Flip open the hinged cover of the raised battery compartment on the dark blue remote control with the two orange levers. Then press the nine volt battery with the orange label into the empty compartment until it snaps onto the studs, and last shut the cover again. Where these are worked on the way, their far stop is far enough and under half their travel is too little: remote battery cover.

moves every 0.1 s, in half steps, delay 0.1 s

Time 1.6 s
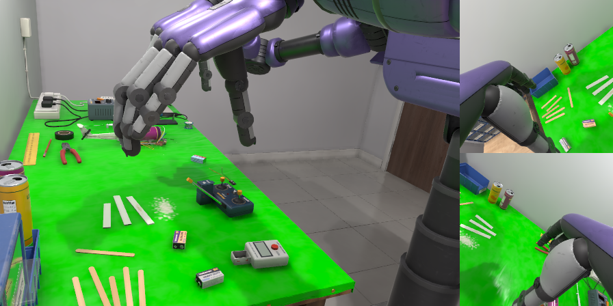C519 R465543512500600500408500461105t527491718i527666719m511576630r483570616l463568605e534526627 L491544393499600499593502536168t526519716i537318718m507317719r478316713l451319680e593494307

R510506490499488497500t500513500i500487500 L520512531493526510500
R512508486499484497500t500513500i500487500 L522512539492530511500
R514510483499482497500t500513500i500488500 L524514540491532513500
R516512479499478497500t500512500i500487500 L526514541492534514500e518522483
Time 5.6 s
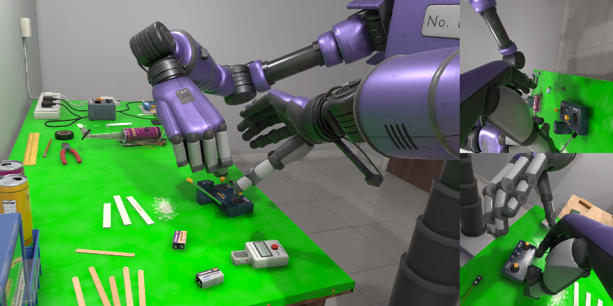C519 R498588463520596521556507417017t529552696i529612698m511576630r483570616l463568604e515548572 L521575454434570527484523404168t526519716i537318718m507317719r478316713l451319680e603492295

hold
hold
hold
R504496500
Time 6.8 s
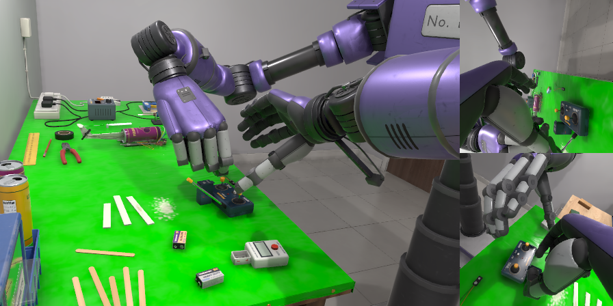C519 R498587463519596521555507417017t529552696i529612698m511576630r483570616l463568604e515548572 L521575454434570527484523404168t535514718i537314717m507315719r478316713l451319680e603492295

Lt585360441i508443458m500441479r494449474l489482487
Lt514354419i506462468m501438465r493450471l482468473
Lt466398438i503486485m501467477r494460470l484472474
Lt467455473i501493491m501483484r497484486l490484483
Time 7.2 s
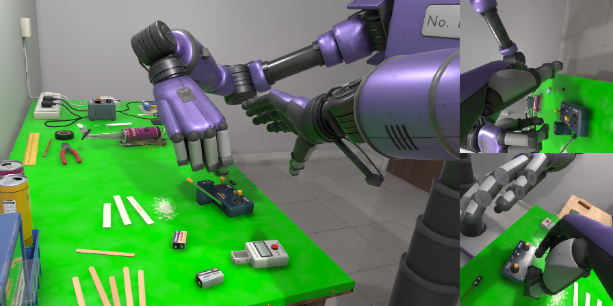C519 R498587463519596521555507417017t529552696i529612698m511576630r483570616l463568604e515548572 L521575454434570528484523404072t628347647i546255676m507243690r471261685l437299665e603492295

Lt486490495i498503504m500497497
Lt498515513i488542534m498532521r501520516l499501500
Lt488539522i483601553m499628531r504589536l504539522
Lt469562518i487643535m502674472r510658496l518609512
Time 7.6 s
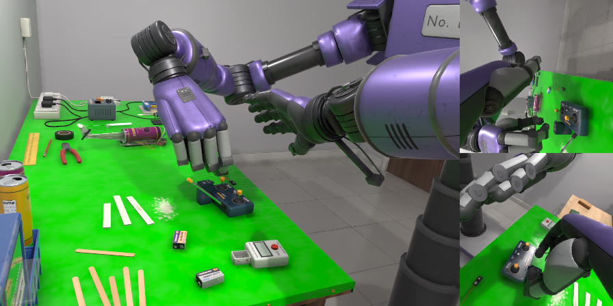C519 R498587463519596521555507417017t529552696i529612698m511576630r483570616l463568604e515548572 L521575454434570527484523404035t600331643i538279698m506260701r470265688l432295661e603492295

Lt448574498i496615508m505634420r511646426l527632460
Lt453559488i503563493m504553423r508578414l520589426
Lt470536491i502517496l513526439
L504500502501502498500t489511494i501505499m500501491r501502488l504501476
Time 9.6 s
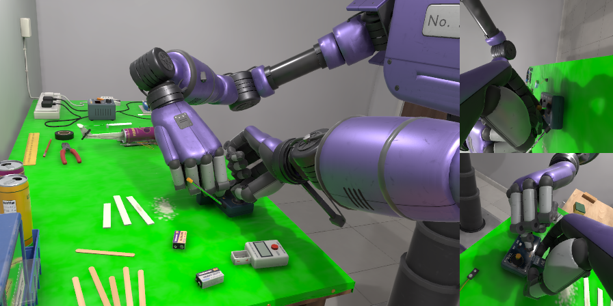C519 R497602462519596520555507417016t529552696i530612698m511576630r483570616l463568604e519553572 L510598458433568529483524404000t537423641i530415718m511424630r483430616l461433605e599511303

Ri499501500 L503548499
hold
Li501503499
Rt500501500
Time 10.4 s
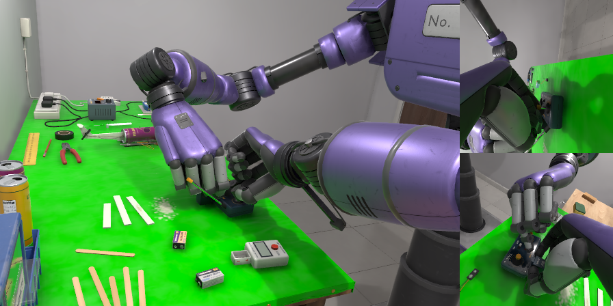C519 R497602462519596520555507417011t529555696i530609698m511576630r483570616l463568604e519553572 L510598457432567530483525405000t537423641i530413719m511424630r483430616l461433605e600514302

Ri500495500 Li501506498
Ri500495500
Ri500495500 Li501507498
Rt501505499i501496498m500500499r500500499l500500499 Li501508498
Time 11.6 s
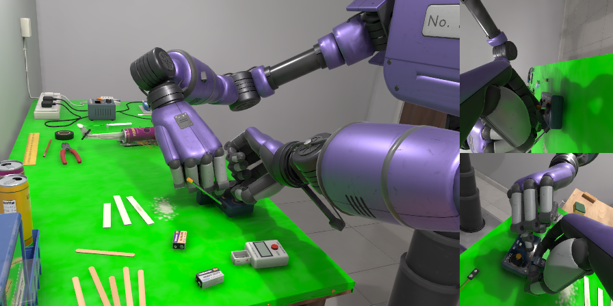C519 R497602462519596520555507417006t529559696i531604698m511576617r483571605l463571595e519553573 L510598458432567530483525405000t537423641i530416718m511424630r483430616l461433605e600514302

R511478506i503480490m500501495r499501495l500501496 Li501507498
R511476506
R507484504t503518493m500502497r499502497l500501497
R506486506 Li502509497
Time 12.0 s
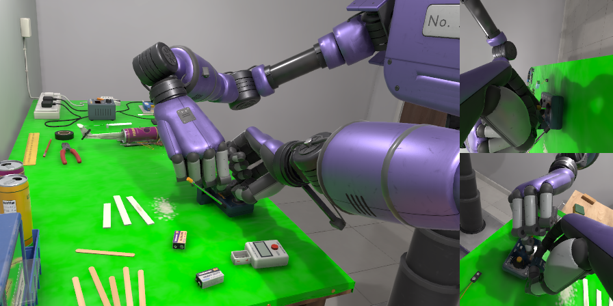C519 R499599463519596520555507417006t528558696i531603698m511577612r482572599l462572590e519553574 L510598458432567530483525405000t537423641i530414719m511424630r483430616l461432605e600514302

hold
Ri503482491m500501499r500503499 Li502510496l501500499
R505494503 Li502511496
hold
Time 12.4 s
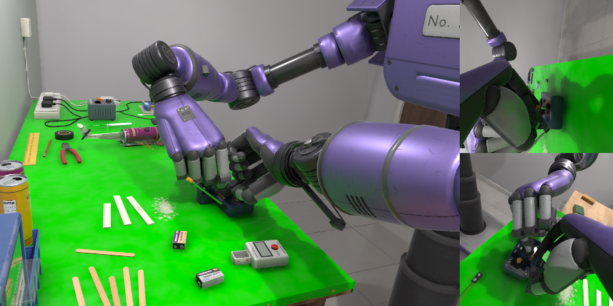C519 R499598463520596521555506417007t527558696i531603698m511579610r482575598l461573589e518552574 L510598458432567530483525405000t537423641i530414719m511424630r483430616l461432604e600514302

Li502512496
hold
R500490500t505514494i502486494 Li502512496
R491484495t505511496i502489496 Ll499500500
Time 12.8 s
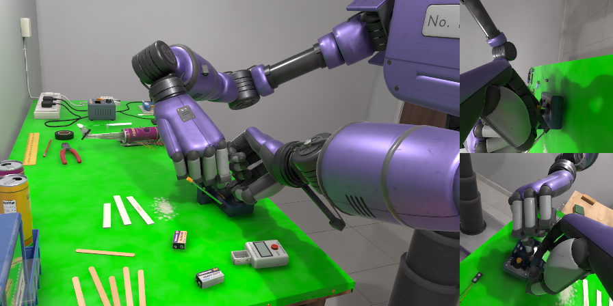C519 R499598463520596521555506417007t527558696i531603698m511579609r483576598l461573589e518552574 L510598458432567530483525405000t537423641i530415718m511424630r483430616l462432604e600514302

R487478491t504508497i501492497 Li502511496
R485478490t502507497i501493497 Li502512496
R484484491t501506497i501494498
R484486491t500506497i501495498 Li502513495
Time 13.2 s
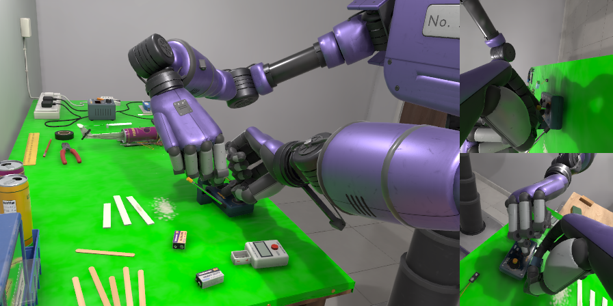C519 R496594462520596520555506417009t531557696i531603698m511579609r483576598l461573589e517551571 L510598458432567530483525405000t537423641i530415718m511424630r483430616l461433604e600514302

R482488490t500505498i501496498 Li502511496
R482492488 Li502510497
R483496489 Li502511496
R487498491t501507498i501494498 Li502510496
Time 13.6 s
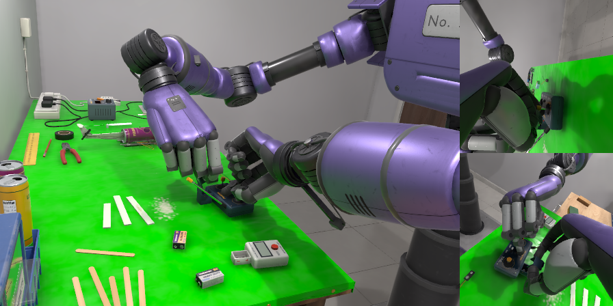C519 R493592459520596521555506417009t530557695i531604698m511579609r483576598l461573589e515549568 L510598458432567530483525405000t537423641i530416718m511424630r483430616l461433604e600514302

R491500495i501493498 Li502512495
Rt500508497
Li502512496
Rt499507498i501494498 Li502511496
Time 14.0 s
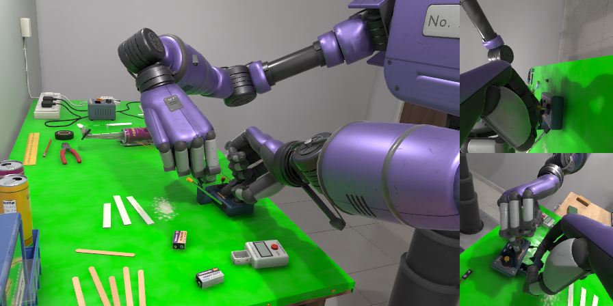C519 R492592459519596521556506417009t532557696i531603698m511579609r483576598l461573589e514548566 L510598458432567530483525405000t537423641i530415718m511424630r483430616l461433604e600514302

R500500500500500500500t499506498i501495498 Li502512496
Li503514495
hold
Ri500495498 Li503514495
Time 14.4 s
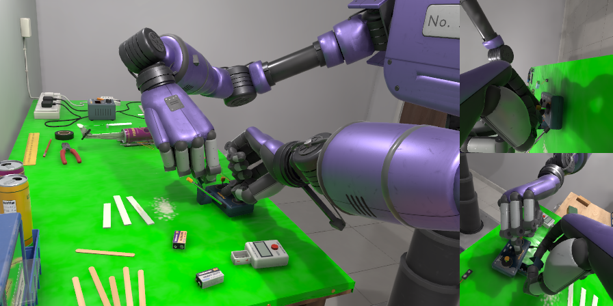C519 R492592459519596520556506417009t531556696i531603698m511579609r483576598l461573589e514548567 L510598458432567530483525405000t537423641i530415718m511424630r483430616l461433604e600514302

Li503514495
R500500500
hold
hold
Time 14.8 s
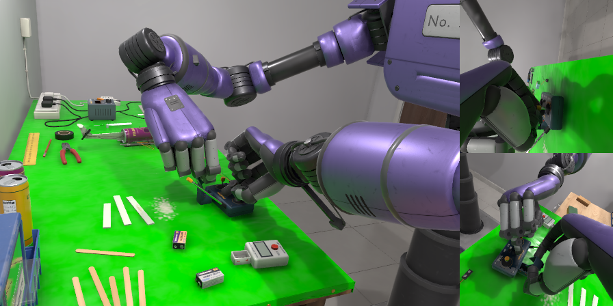C519 R492592459519596520556506417009t531556696i531603698m511579609r483576598l461573589e514548567 L510598458432567530483525405000t537423641i530416718m511424630r483430616l461433604e600514302

hold
Rt499504499i500497499l499500500 L500530496
Rt500501500i500499500r501500500 L501508498
Rt500499500i500501500 L499482502
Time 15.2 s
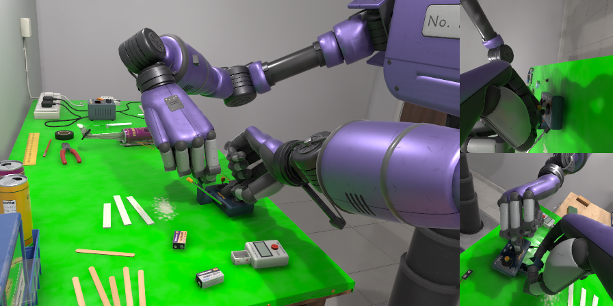C519 R492592459519596520556506417009t531556696i530604698m511579609r483576598l460573589e514548567 L510598458433568530483525405000t537423641i530416718m511424630r483430616l461433604e600514302

Rt500497500i500502500 L503454499496498495500
Rt500496500i500503500 L514428491498492495500i500504498
R504498502t500495501i499507500m500499502r500499502l501499502 L526424482500486491500i499496501
R502482501t499497500i499507500m500498509r500497507l500500505 L531434476503484490500i498494502
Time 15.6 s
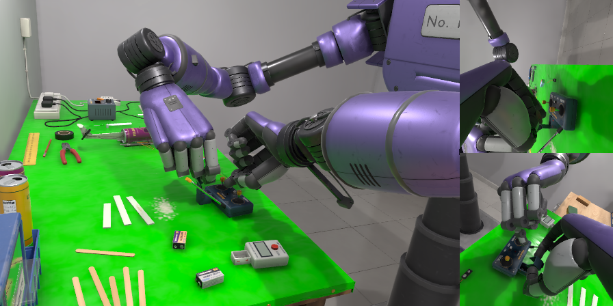C519 R491592459520596521556506417014t531553696i530607698m511579609r484576598l460573589e514548566 L512588456434571526489525404000t537424641i532426714m511424630r483430616l461433604e599505301

R498464499t498500500i499504500m500496513r500498506l501499507 L528444474504486493500i499495502
R496448498t499501499m500498513r499497511l502497510e482470479 L523458478503488495500i499496502
R501444498m500500510r499499507e474452488 L517470486502492496500i499496501
R502452501m500500504r499501506l501499503e476456489 L510486494501496498500i499497501
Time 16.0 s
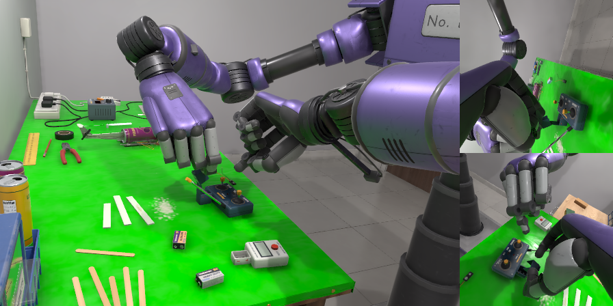C519 R491584458519596521556507417016t530552696i529612698m511575624r483572608l462570599e513545566 L517576450436574521500527404000t537423641i531419717m511424630r483430616l461433604e604500295

R502464501m499501504r499500504l501500503e485476485
R501482503 Li500501500
R501494503 Li500500501
Rr500499502l501499502
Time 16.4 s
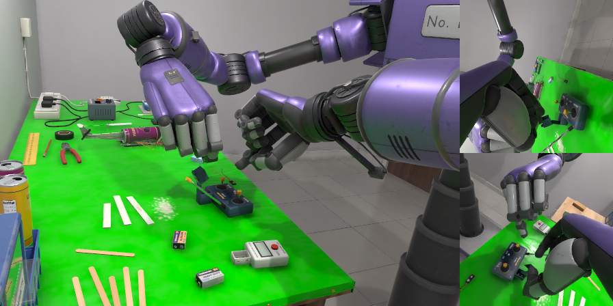C519 R491577458519596521556507417017t530552696i529613698m511576629r482572614l462569603e509538567 L517575450436574520501527404000t537423641i530417718m511424630r483430616l461433604e605500294

hold
hold
Rm500500501
Lt500499503i499495501m500500501
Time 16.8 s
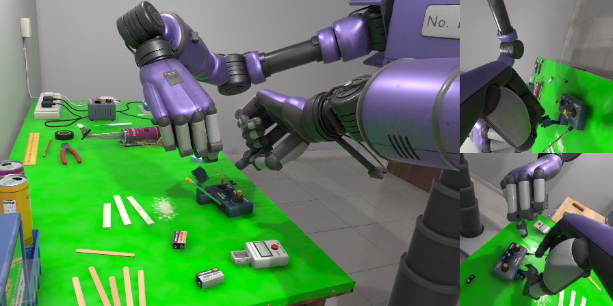C519 R491577459519596521556506417017t530552696i529613698m511576629r482571615l463568604e510539567 L517575450436574520501527404000t537423641i530416718m511424630r483430616l461433604e605500294

Lt498503531i499471507m499499520
Lt494532566i501445508m498482555l501500500
Lt492572570i507423501m498433580
Lt492587540i507438495m499401563l502499500
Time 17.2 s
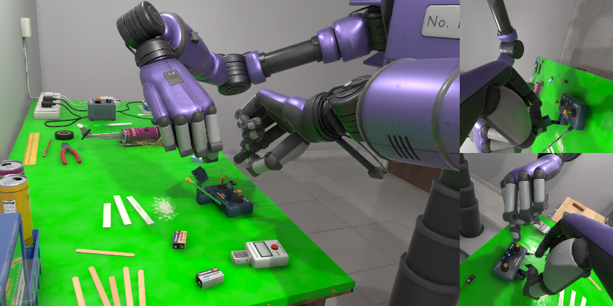C519 R491578459519596521556507417017t530552696i529613698m511576629r482571615l463568604e510539567 L517575450436574520501527404019t533439694i530372726m509415673r483430616l461432604e605500294

Lt497555510i505460493m502417528
Lt499526497i507479495m503461504
Lt499510497i506489497m502487499
hold
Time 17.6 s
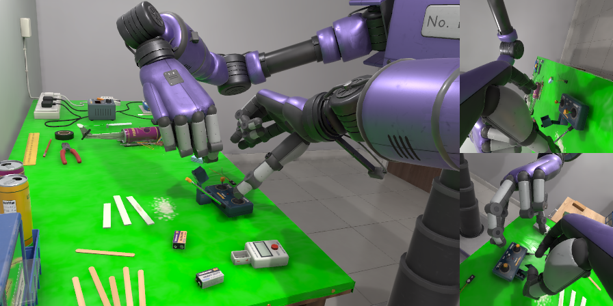C519 R491578459519596521556507417017t530552696i529613698m511576629r482571615l463568604e510539567 L517575450436574520501527404166t527514718i539320719m511321720r483430616l462432604e605500294

hold
hold
Lt500501500
Rt499501500i500498499 Lt500488502i500505501m500505500
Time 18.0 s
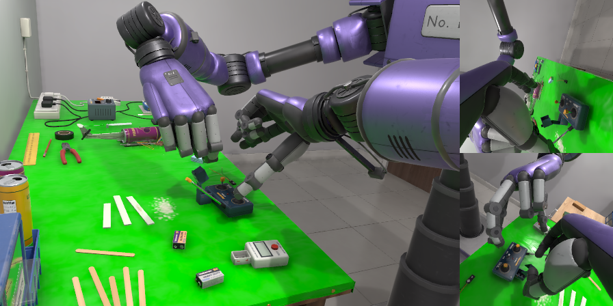C519 R491578459519596521556507417017t530552696i529613698m511576629r482571615l463568604e510539567 L517575450436574520501527404168t526518716i542317718m511317719r483430616l462432604e605500294

R501492503497494505500 Lt500481502i500512501m500512500
R498486504495488509500t500501500 Li500513500m500512500
R494480506493482512500i500499500 Lt500489500i500511500m500512500
R493478510493478517500e490480485 Lt500489500i500511500m500512500
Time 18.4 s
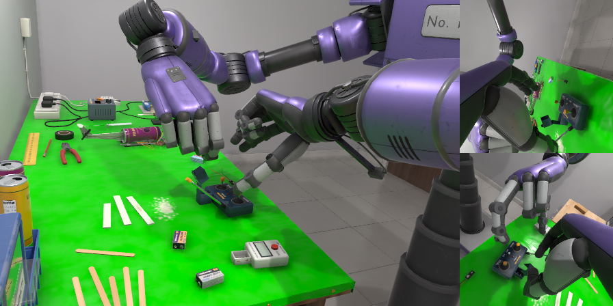C519 R490576459514597519560507420016t529553695i529613698m511576629r482571615l463568604e509538567 L517575450436574520501527404143t526500718i541331719m511329719r483430616l462432604e605500294

R492474511491474520500e484458500 Lt500488500i500512500m500512500
R492470511490472519500e484454505 L502498501499498497500t500488500i500511500m500512500
R492470511490470519500 L501498498500494496500t500490500i500511500m500512500
R491472513490470519500 L497500496502492496500t500491500i500512500m500512500
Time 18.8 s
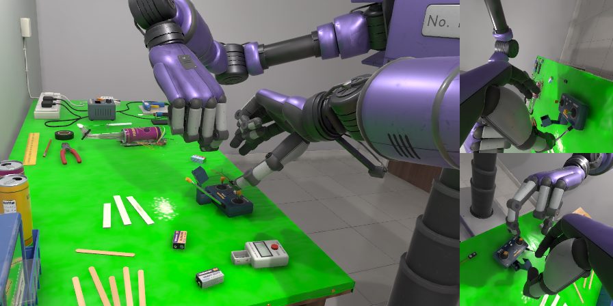C519 R487571461496599514574512433016t529553695i529613698m511576629r482571615l463568604e507531571 L517575450436575520502527404114t526486718i541346720m511345719r483430616l462432604e605500294

R491474513490472519500 L495502493503490495500t500492500i500512500m500512500
R491470513490472519500 L494500490503488495500t500492500i500512500m500512500
R490472515490472518500 L491498491504486493500t500491500i500512500m500512500
R488474514490472518500 L490498490504484493500t500491500i500512500m500512500
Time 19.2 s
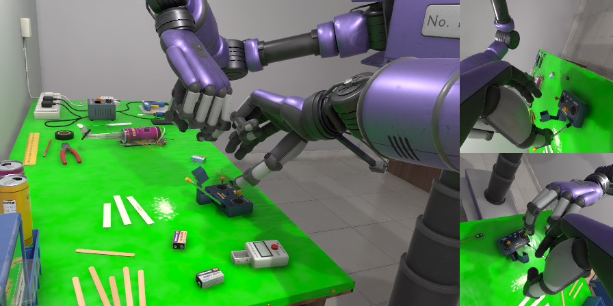C519 R483565463478598502584520450016t529553695i529613698m511576629r482571615l463568604e507527575 L516576447439577516511529405087t526475718i541362720m511361719r483430616l462432604e606503294

R488476514492470519500 L489500487504482493500t500491500i500512500m500512500
R489474517491470520500 L489500487504480493500t500491500i500512500m500512500
R490474515491472520500 L487498486505478491500t500490500i500511500m500512500
R487474516491472520500 L485498485505480491500t500490500i500506500m500505500
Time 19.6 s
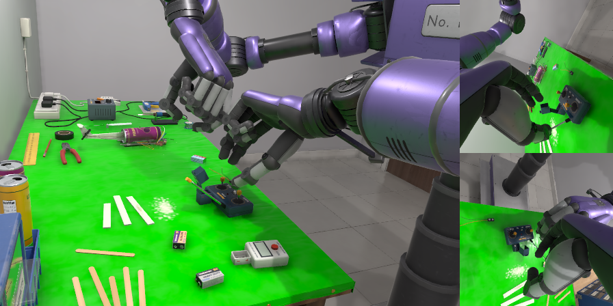C519 R479560465464593488590530468016t529553695i529613698m511576629r482571615l463568604e507525580 L513576444442581510527531409060t526463718i541378720m511377719r483430616l462432604e606508294

R487476516490472518500 L485500485505480491500t500496500i500504500m500504500
R489478512490472518500 L486500483505478491500t500494498i500505499m500504499r500500498l501500499
R493478510491472520500 L488500484504478493500t500497500i500501500m500502500r499500500l501500500
R496480507491472520500 L485496485504480493500t500493499i500503499m500502499r500500499l501500499
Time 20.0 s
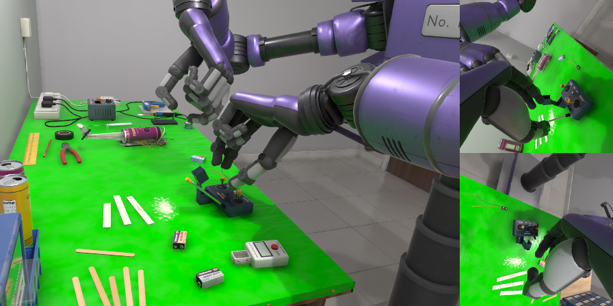C519 R475554466455585472589542484016t530553695i529613698m511576629r482571615l463568604e509523587 L509577440448585505543531416044t526455717i541385719m511383719r483430615l463432603e606513295

R502482505491472520500 L485498485505480491500t501486497i499506498m500505498r500499495l500499496e492506511
R507484499491472520500 L483498484505478491500t499500500i500498500m500499500r500500501l500500501
R512486495490472519500 L486498483502478492500t499505501
R518488492490470518500 L486500483502480492500t499508502
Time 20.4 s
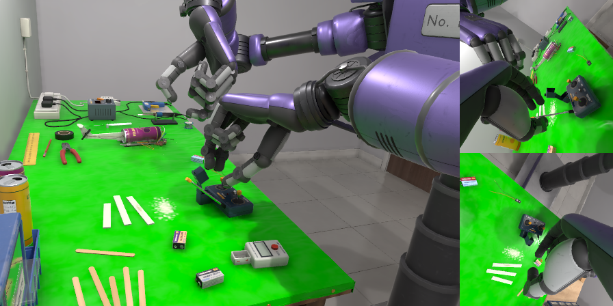C519 R475550466450574455583556500016t530553696i529613698m511576629r482571615l463568604e512523593 L506577436454589501558531425036t526448716i541386718m511385718r483430614l462431603e605515297

R523492487490470519500 L483500484503480490500
R526494482490472519500 L483500484503480490500
R533496477490472519500 L486498483503480490500
R537496474490470519500 L486498483505478491500
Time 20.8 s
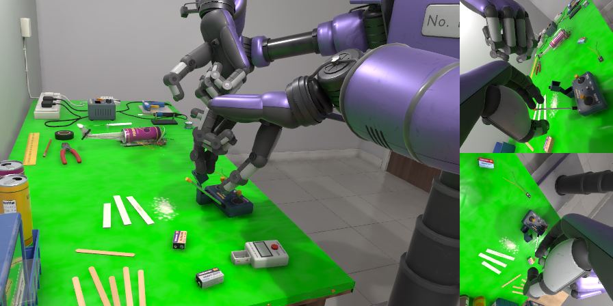C519 R480548461451562439572568512016t530553695i529613698m511576629r482571615l463568604e515525599 L503577432462592498571528436043t526453717i541383719m511383719r482430616l462432604e603517299

R539496474490470519500e506512506 L484498483505478491500
R539498474490470519500 L485500485502480492500e485500515
R539498471490470519500 L483498484502480492500
R539498471490470519500 L484496483503480490500
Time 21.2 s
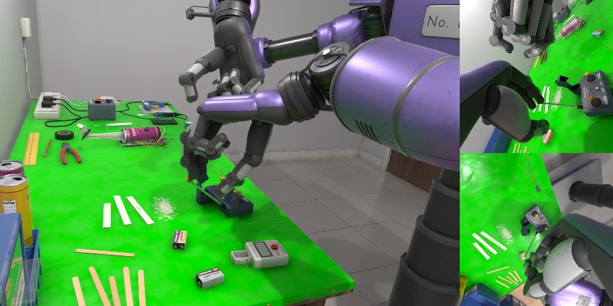C519 R488547454457550425556580521016t530553695i529613698m511576629r482571615l463568604e517527603 L499578428469595496583524449043t526453717i541383719m511383719r482430616l462432604e601517302

R538498473490470519500 L484498483503480490500
R536498472490472518500 L484500483503478490500
R531498476490474515500 L485500485503478490500
R527500480491478513500 L484498483502480492500
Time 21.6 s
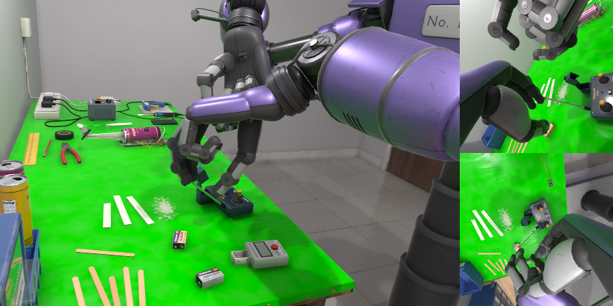C519 R496546447468538413539589525016t530553695i529613698m511576629r482571615l463568604e520530605 L496578424479598495591518464043t526453717i541383719m511383719r482430616l462432604e599517305

R521498486494484511500 L484498483502480492500
R516498491496488507500 L484500483505480491500
R507498495 L484500483505480491500e487498516
R503498499 L484500480503480490500
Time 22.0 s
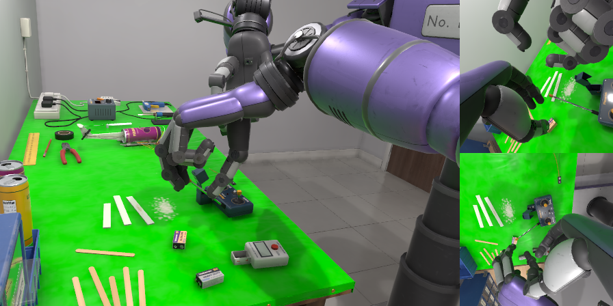C519 R501546443475533409529592525016t530553695i529613698m511576629r482571615l463568604e522532607 L493578420487599496597512479043t526453717i541383719m511383719r482430616l462432604e596517308

L483498482503480490500
L484500483503480490500
L486502483502480492500
L488508484503482495500
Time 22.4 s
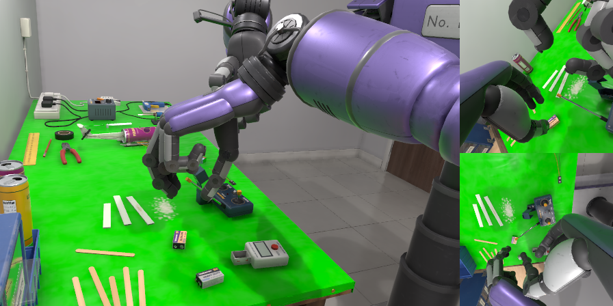C519 R501546443475533409530592525016t530553695i529613698m511576629r482571615l463568604e522532607 L490579416496600499600504494043t526453717i541383719m511383719r482430616l462432604e594516311

L491520488502486496500
R503498499 L495532493500490496500
L497534496499494497500
L499528497
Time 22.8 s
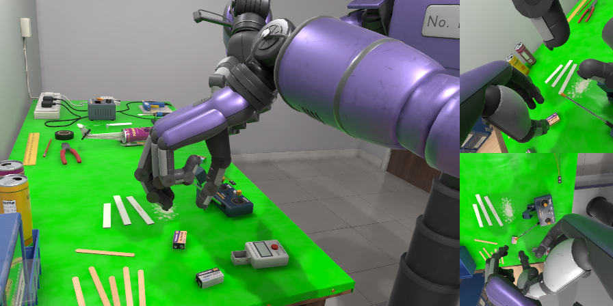C519 R500546443475533409530592525016t530553695i529613698m511576629r482571615l463568604e522532607 L488584413501600500600499504043t526453717i541383719m511383719r482430616l462432604e592519313

L501522498499498502500
L503520499
Le501508503
hold
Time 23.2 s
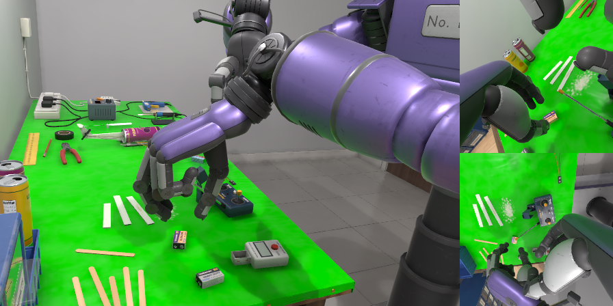C519 R500546443475533409530592525016t530553695i529613698m511576629r482571615l463568604e521532607 L488589413501600500600499506043t526453717i541383719m511383719r482430616l462432604e593522314

hold
L504498502
L502504501
L498516499
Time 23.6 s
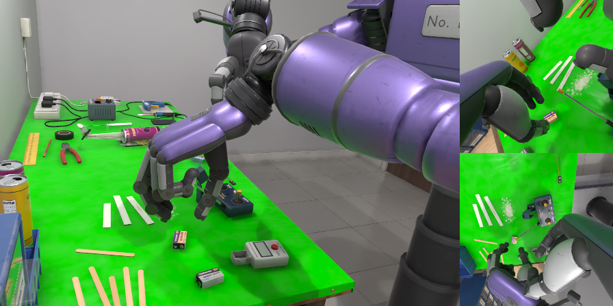C519 R500546443475533409530592525016t530553695i529613698m511576629r482571615l463568604e522532607 L487589413500600500600500505043t526453717i541383719m511383719r482430616l462432604e593521314

L496530498
L496538498
L499540497
L501534498
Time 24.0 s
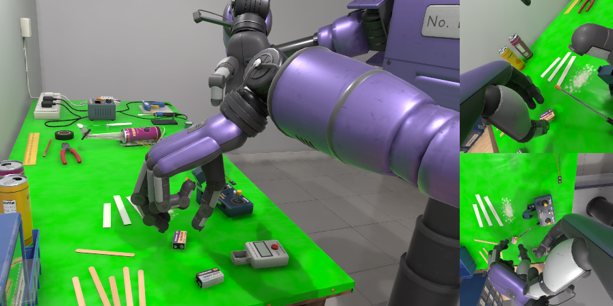C519 R500546443475533409530592525016t530553695i529613698m511576629r482571615l463568604e521532607 L486596412501600500600499505043t526453717i541383719m511383719r482430616l462432604e593524315

L504530500e505518503
L502522501
L502516501
L504516502
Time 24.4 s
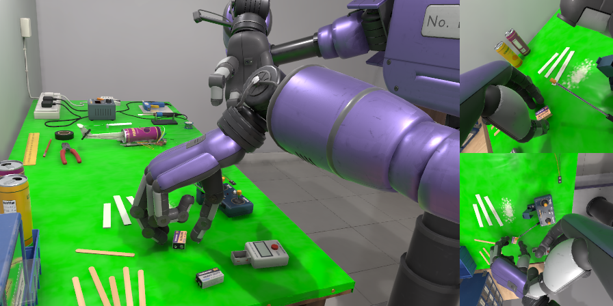C519 R500546443476533409530592525016t530553695i529613698m511576629r482571615l463568604e521532607 L486603412500600500600500505043t526453717i541383719m511383719r482430616l462432604e595527315

L504514502
L502508501
hold
Lt501500500
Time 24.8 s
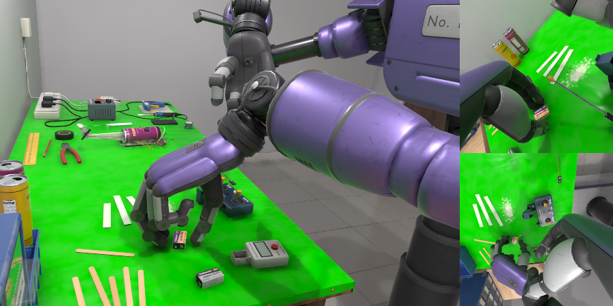C519 R501546443475533409530592525016t530553695i529613698m511576629r482571615l463568604e522532607 L486604412501600500600499505044t525453717i541383719m511383719r482430616l462432604e595529315

hold
Lt501494500i500504500m500504500
Lt501489500i500511500m500511500
Lt501488500
Lt501488500i500511500m500511500
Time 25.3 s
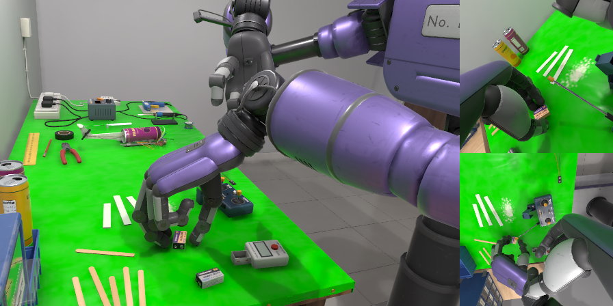C519 R501546443476533409530592525016t530553695i529613698m511576629r482571615l463568604e522532607 L487604412501600500600499505032t526448718i541390719m511390719r482430616l462432604e595529315

Lt501494498i500502499m500502499r500500499l501500499
Lt502482495i499506498m500506497r500500495l501499496
Lt503472491i498511496m500510495l501499495
Lt503472491i498513496m500512495r500500495l501499496
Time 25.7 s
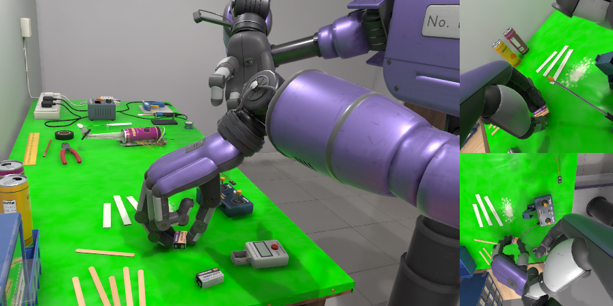C519 R501546443476533409530592525016t530553695i529613698m511576629r482571615l463568604e522532607 L487604412501600500600499505021t526443717i541395719m511395718r483430613l463431602e595529315

Lt503472491i498514496m499513495r500499495l501499496
Lr500499495l501499496
Lr500499495l501499496
Lr500499495l500499496
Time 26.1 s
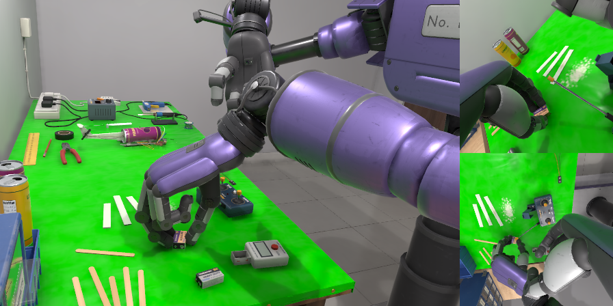C519 R501546443476533409530592525016t530553695i529613698m511576629r482571615l463568604e522532607 L486604412501600500600499505020t526442717i542396719m511395718r483429607l463430596e595529315

hold
L503502499r500499495l500499496
L503490499
L503474499r499498497l500499497
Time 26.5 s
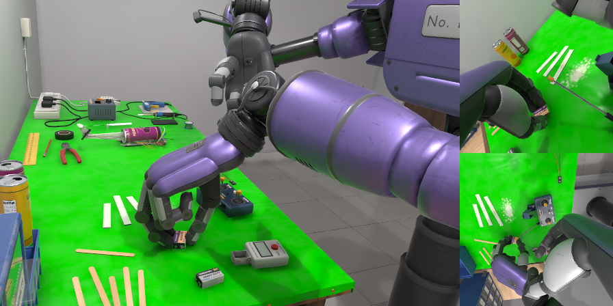C519 R500546443475533409530592525016t530553695i529613698m511576629r482571615l463568604e522532607 L486604412500600500600500505020t526442717i542396719m511395718r483428601l462428591e595529315

L502454501
L503442504500504500500r499498498l500499499e491474500
L502432513504514497500r499498498e492466493
L499426518507522495500e493464492
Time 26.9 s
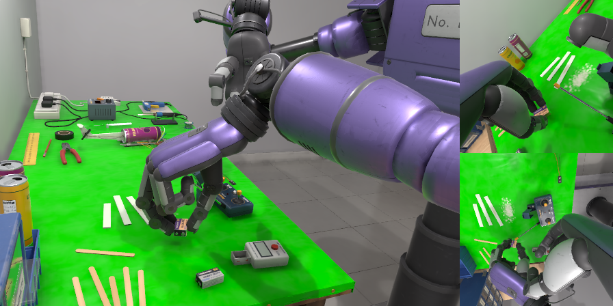C519 R500546443476533409530592525016t530553695i529613698m511576629r482571615l463568604e522532607 L487595412500600500600500503020t526442717i542395719m511395718r482426599l461427589e594525314

L502428522511528492500e497470489
L500432525515532492500e500478491
L502434526515534492500
L500434525517534493500
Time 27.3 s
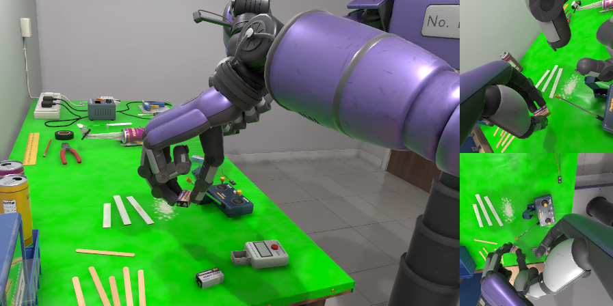C519 R500546443475532409530592525016t530553695i529613698m511576629r482571615l463568604e522532607 L487581418506600507598495481020t526442717i542395719m511395718r482426598l461427589e594518311

L501434528517534493500
L499436527517532493500
L499434527516532495500
L501436528515532494500
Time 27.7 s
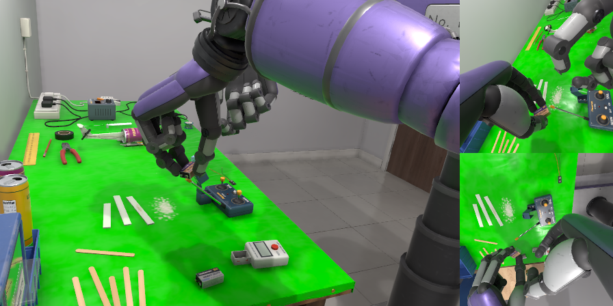C519 R500546443475533409530592525016t530553695i529613698m511576629r482571615l463568604e522532607 L487567424515598515589493455020t526442717i542395719m511395718r482425598l461427589e592513312

L502436530515532494500
L500440530515530494500
L502448526515526494500
L502456522512522495500e472494544
